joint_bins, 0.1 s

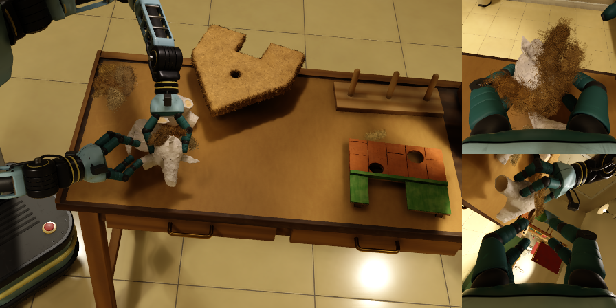R joints 80 10 -81 67 -42 32 91, 559 196 209, 10 97 -23, -43 25 87, 29, tips 19 -23 131, 19 23 131, -19 23 131, -19 -23 131. L joints 118 85 -123 109 -72 36 -113, 545 311 127, 61 -46 -64, -60 -80 1, 63, tips 19 39 131, 19 -40 131, -19 -34 131, -19 34 131. Torso joints 563. Camera 1375 -338 1342, -45 47 -76, 67 74 7

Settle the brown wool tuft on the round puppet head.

128 125 127 126 128 127 128 67 128 128 128 128 128 128 128 128 128 128 128 128 127 127 129 125 136 130 119 110 128 128 128 128 128 128 128 128 128 128 128 128 128
